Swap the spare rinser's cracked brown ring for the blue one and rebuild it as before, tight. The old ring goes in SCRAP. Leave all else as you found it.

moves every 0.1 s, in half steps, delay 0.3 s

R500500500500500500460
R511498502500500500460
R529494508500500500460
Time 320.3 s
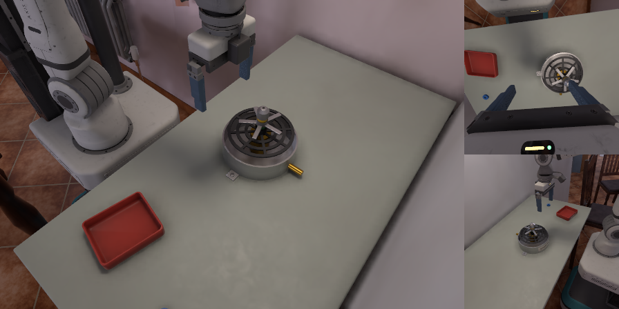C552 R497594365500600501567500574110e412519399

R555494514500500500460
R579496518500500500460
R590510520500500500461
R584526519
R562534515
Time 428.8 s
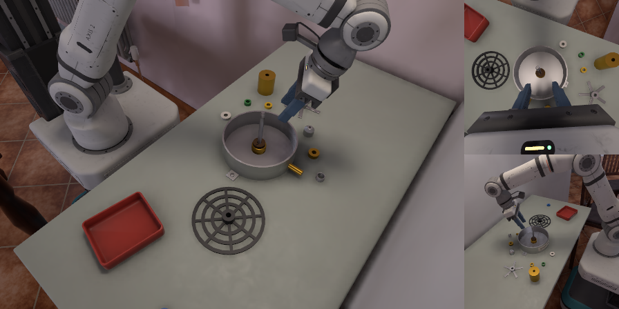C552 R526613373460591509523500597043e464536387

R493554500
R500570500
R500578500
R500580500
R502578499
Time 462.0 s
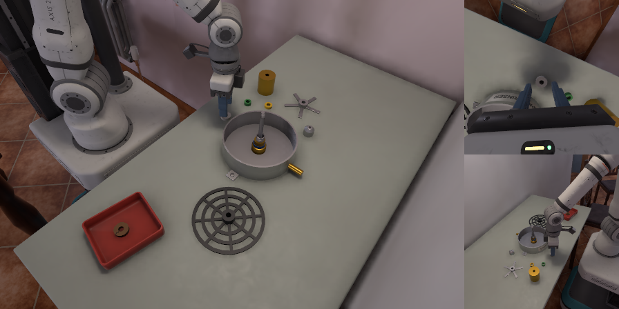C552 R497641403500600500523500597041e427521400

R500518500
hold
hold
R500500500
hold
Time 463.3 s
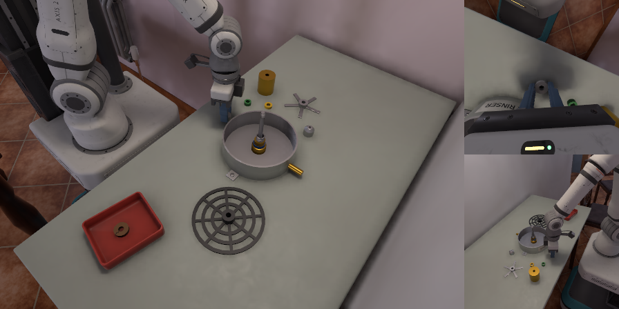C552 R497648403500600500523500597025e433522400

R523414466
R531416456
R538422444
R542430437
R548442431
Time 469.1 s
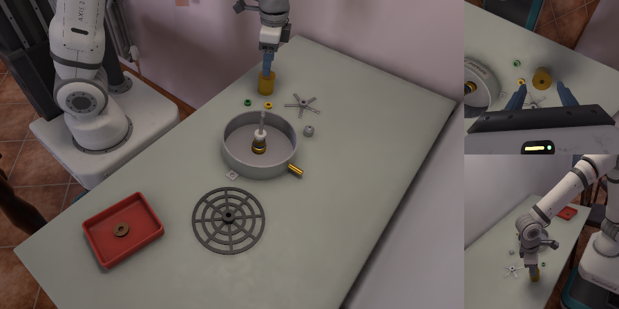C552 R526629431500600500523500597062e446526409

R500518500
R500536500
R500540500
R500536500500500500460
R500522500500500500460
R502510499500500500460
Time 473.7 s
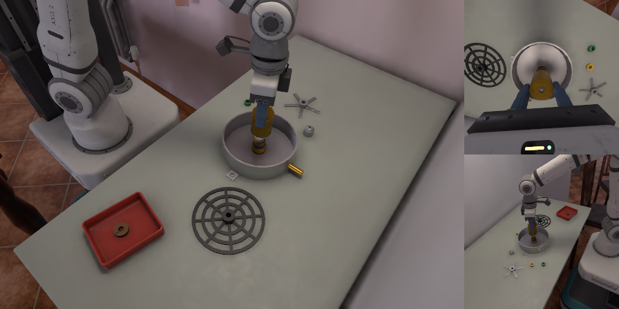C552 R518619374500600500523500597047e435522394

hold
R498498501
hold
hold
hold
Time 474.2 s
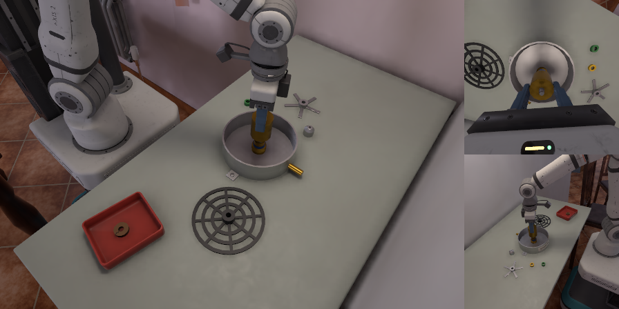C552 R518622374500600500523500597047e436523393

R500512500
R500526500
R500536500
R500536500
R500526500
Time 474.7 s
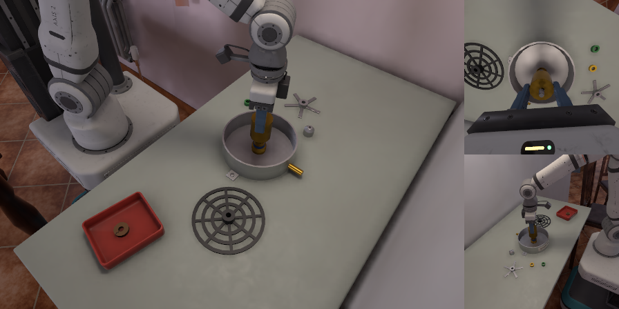C552 R518624374500600500523500597047e436523393

R500516500
R500510500
R500510500
hold
hold
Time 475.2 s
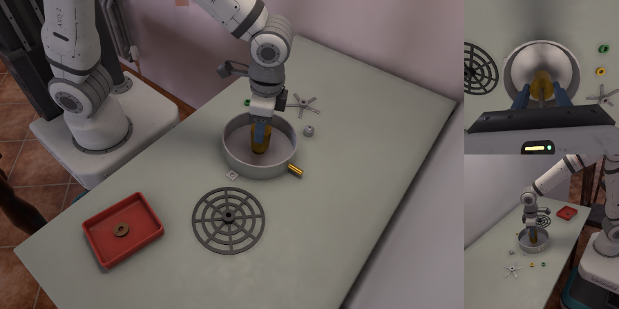C552 R518632374500600500523500597047e440524392

R500500500500544500500
R500500500500590500500
R500500500500606500500
R500500500500606500500
R500500500500606500500
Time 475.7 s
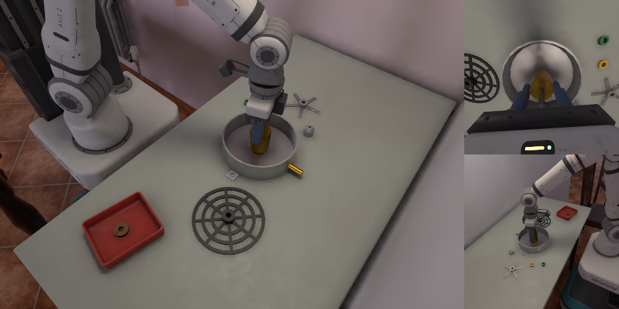C552 R517633374500600500545500590047e441524392

R500500500499608498500
R502500499499608498500
R502500499499606498500
R502500499499606498500
R500500500499608498500
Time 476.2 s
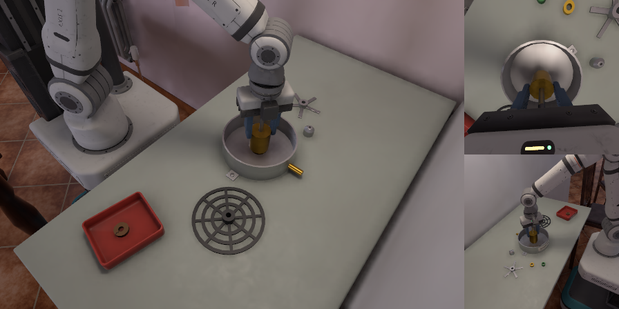C552 R518633374500600500600500510047e441524392

R500500500499608498500
R502500499499606498500
R500500500499606498500
R500502500499602498510
R500502500499570498500
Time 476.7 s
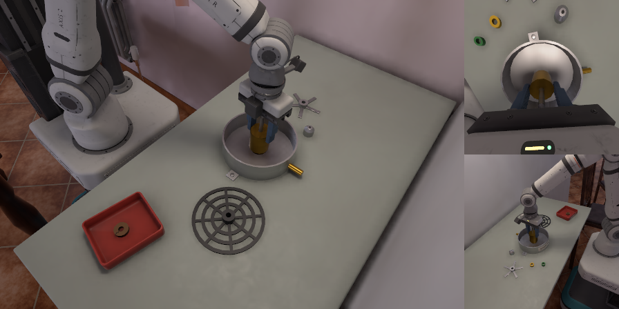C552 R518633374499600500562501421047e441524392

R500502500499536498500
R500502500499514498500
R500500500
hold
hold
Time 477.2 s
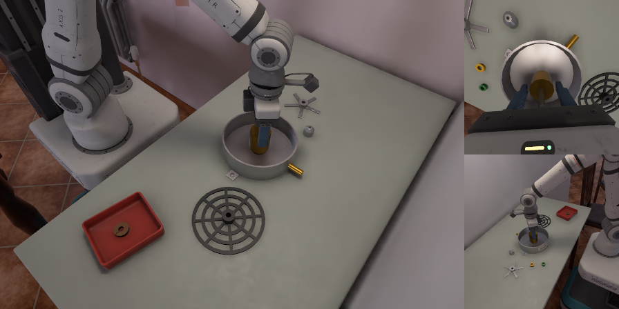C552 R518634374500600501503501400057e441524392

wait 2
R500500500498454501500
R500500500498410501500
R500498500500394500500
R500498500501392502500
R500500500501390502500
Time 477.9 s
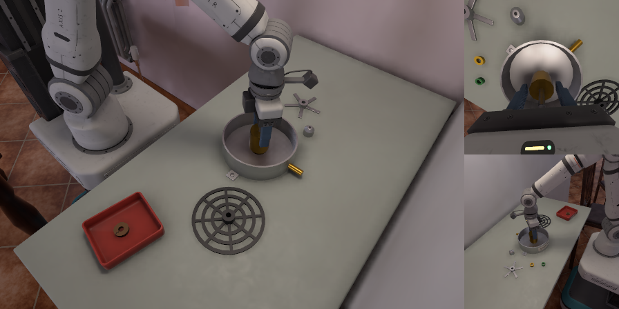C552 R518634374500600500515500401057e441524392

R500500500500392500500
R500500500500392500500
R500500500500392500500
R500500500500392500500
R497498499500392500500
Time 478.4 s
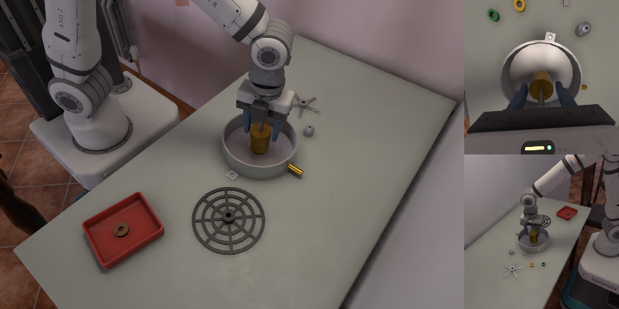C552 R518633374500600500595500470057e441524392

R498498501498392501500
R500500500498392501500
R500500500500392500500
R500500500501392502500
R500500500498392501500
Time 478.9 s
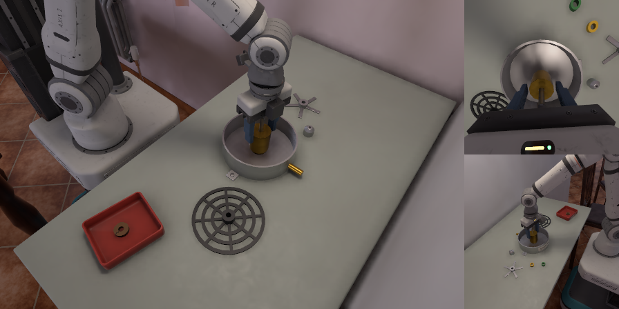C552 R518633374500600500576500565057e441524392

R500500500500390500500
R500498500500390500500
R500500500498392501500
R500500500498392501500
R500500500501392502500
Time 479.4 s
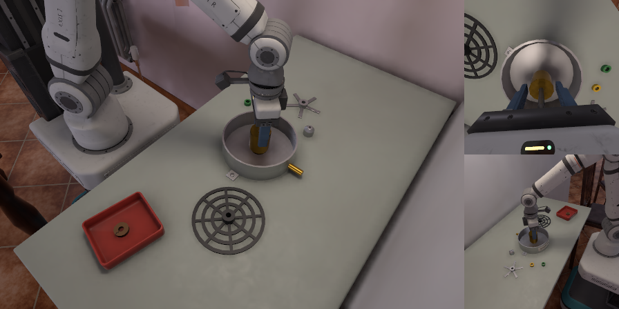C552 R518633374500600500493500600057e441524392

R500500500501392502500
R500500500500392500500
R500498500500392500500
R500498500500392500500
R500500500500392500500
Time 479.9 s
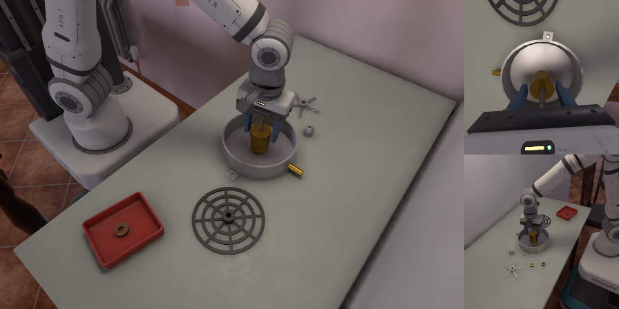C552 R518634374500600500407500537057e442524392

R500500500500392500500
R500500500500392500500
R500500500500398500460
R498500501500430500460
R500500500500464500460
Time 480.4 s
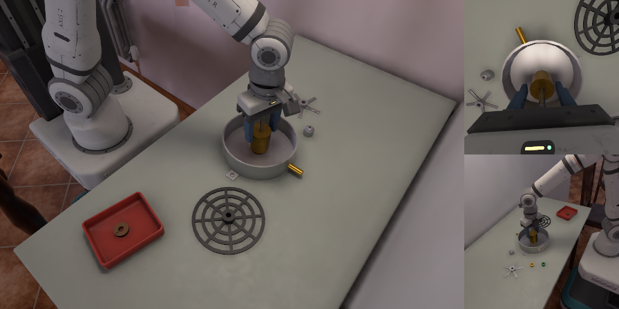C552 R518633374500600500420500440057e441524392

R500500500500486500500
R500500500500496500460
R500500500500500500490
R500500500500500500490
R500500500500500500490
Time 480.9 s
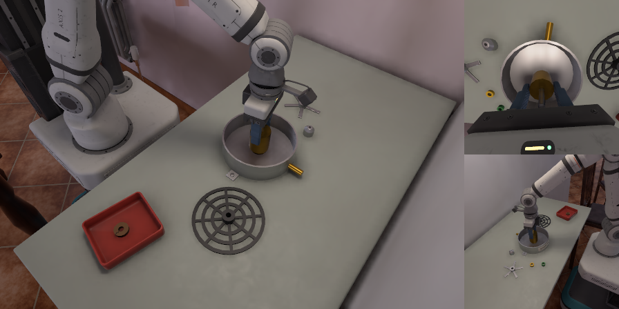C552 R518633374500600500454500411048e441524392

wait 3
R500500500500546500500
R500500500500592500500
R500500500499608498500
R500500500499608498500
R501502502500608500500
R501502502502608499500
R501502502502608499500
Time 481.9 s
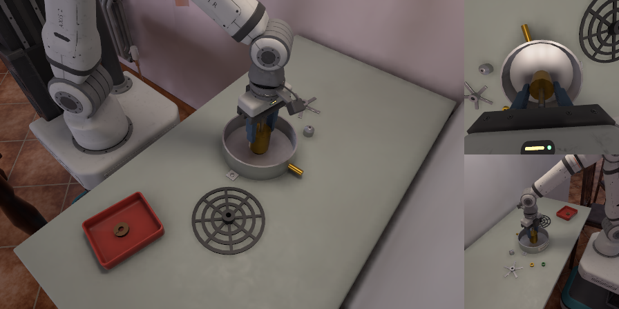C552 R518633374500600500421500439048e441524392

R501502502501608497500
R501502502499608498500
R501502502499608498500
R501502502499608498500
R503502501501610497500
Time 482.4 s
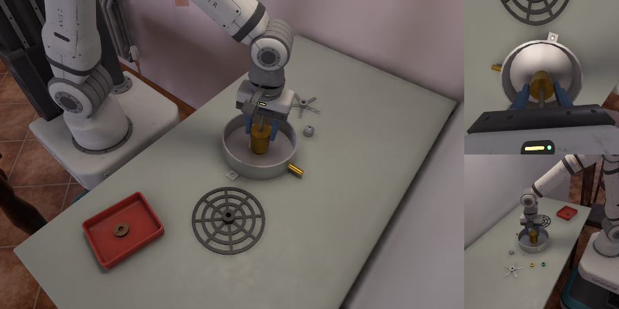C552 R518634374500600500411499545048e442524392

R503502501499610498500
R503502501499608498500
R503502501499608498500
R502502499499608498500
R502502499499608498500
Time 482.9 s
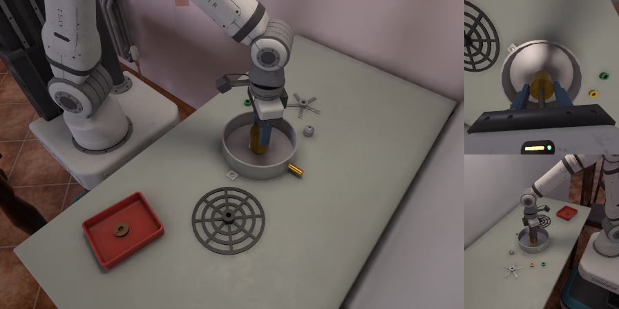C552 R518634374499600501492499600048e442524392

R502502499499608498500
R502502499499608498500
R502502499499610498500
R502502499500610500500
R502502499500608500500
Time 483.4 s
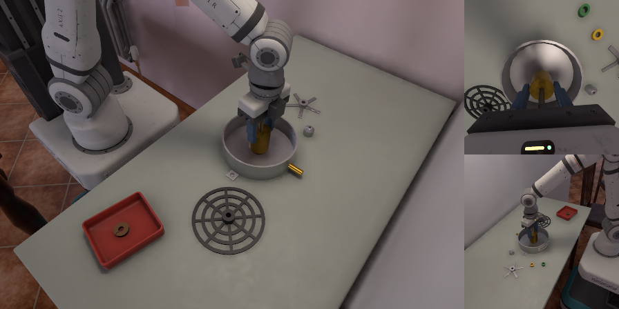C552 R518634374500600500580500559048e441524392

R500502500500608500500
R500502500499608498500
R500502500499608498500
R500502500499608498500
R500502500499608498500
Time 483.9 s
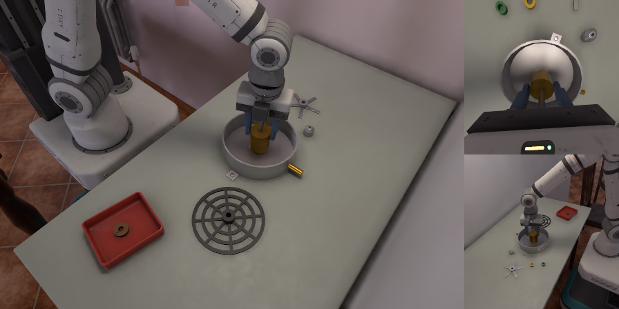C552 R518634374500600500593500462048e442524392

R500502500499602498510
R500502500499572498509
R500502500499536498500
R500502500499514498500
hold
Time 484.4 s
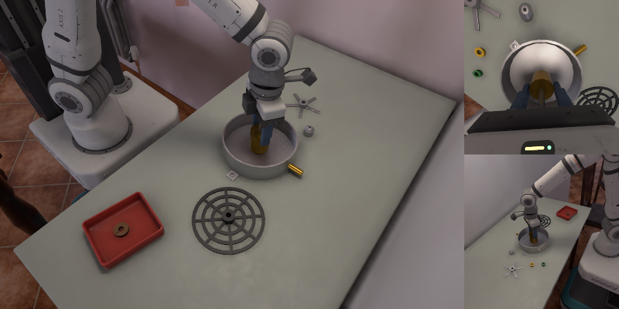C552 R518634374499600500527500404048e442524392

hold
hold
hold
R500498500500454500500
R500498500500408500500
R500498500498394501500
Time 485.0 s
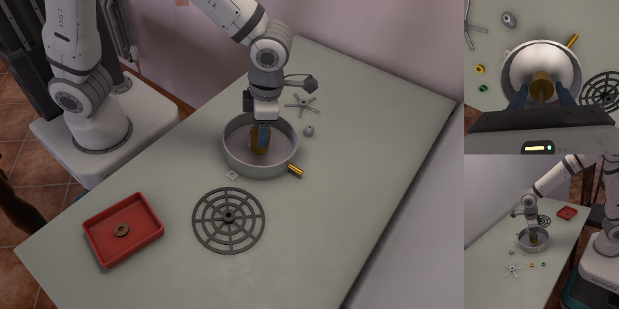C552 R518634374500600500501500400057e442524392

R500500500498392501500
R500500500501392502500
R500500500501392502500
R500500500500392500500
R500498500500392500500
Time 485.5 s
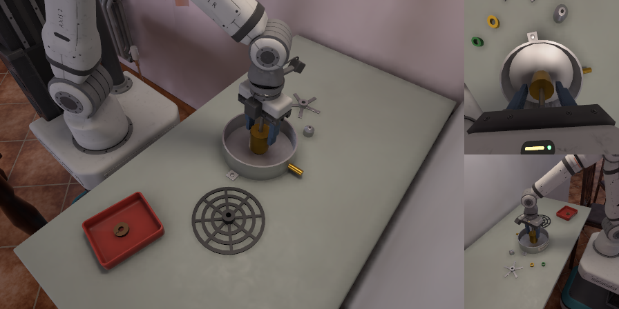C552 R518634374500600500576500435057e441524392

R500498500500392500500
R500500500500392500500
R500500500498392501500
R500498500498392501500
R500498500501392502500
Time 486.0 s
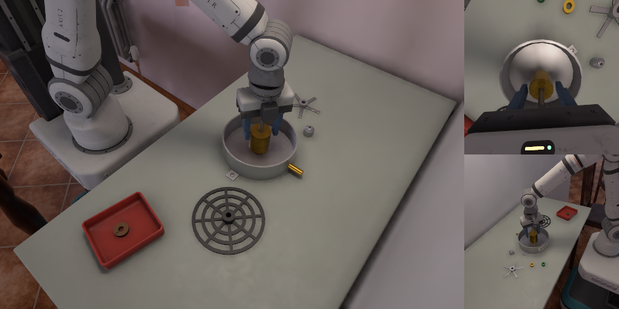C552 R518634374500600500595499530057e441524392

R500500500501390502500
R500500500500390500500
R500500500500392500500
R500500500498392501500
R500500500498392501500
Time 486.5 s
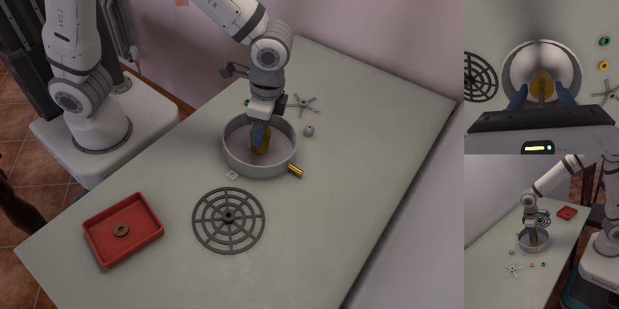C552 R518634374500600500524500597057e442524392

R498498501500392500500
R500498500500392500500
R500500500500392500500
R500500500500392500500
R499500498500392500500
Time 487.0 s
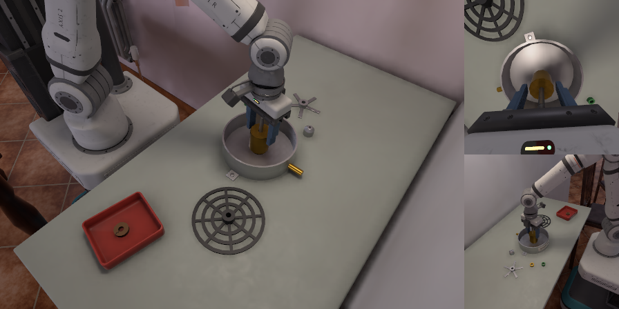C552 R518634374500600500430500571057e441524392

R500500500498392501500
R500500500498392501500
R500500500500392500500
R500500500500392500500
R500500500500398500460
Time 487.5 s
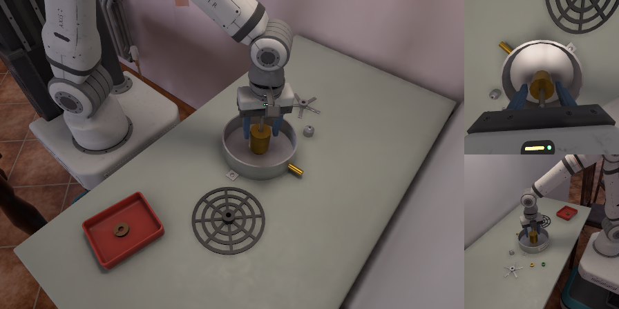C552 R518634374500600500403500477057e441524392

R500500500500428500460
R500500500500464500460
R500500500500486500460
R500500500500496500490
R500500500500500500490
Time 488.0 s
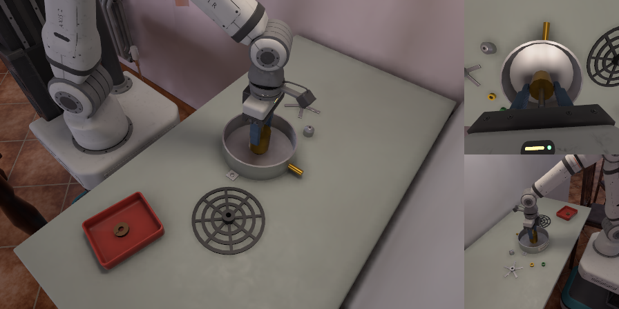C552 R518634374500600500451500413049e441524392

R500500500500502500490
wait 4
R500500500500546500500
R500500500500590500500
R500500500500606500500
R500500500500608500500
